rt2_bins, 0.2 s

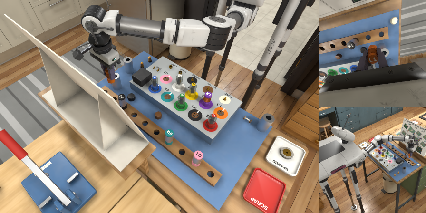R 822 -223 1008, 1 0 -100, 0 -100 0, 25. Base. Camera 1123 299 1572, -45 -39 -80, -66 75 0

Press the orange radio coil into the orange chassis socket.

0 115 156 149 128 128 128 255 128 128 128
